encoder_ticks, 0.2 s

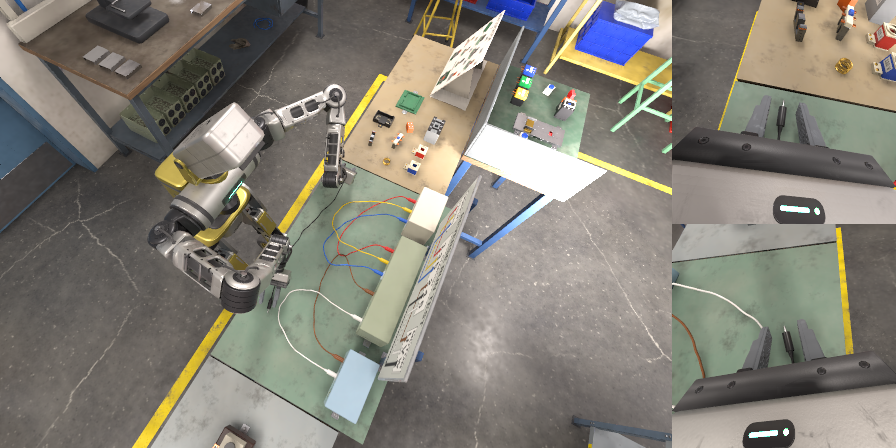R joints 108 11 -134 123 87 -99 3, 330 -216 49, 18 -77 -62, -97 -24 0, 37. L joints 103 61 -132 126 56 -110 -23, 325 417 50, 1 79 -61, 100 -1 0, 36. Torso joints 404. Base. Camera 589 -338 1154, -16 40 -90, 89 46 5
3278,2168,529,3444,3040,923,2078,37,3219,2742,544,3486,2685,796,1790,36,404,0,0,2048

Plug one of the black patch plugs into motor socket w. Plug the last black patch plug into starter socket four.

3263,2155,517,3448,3012,931,2081,20,3199,2729,544,3466,2682,808,1801,20,404,0,0,2048
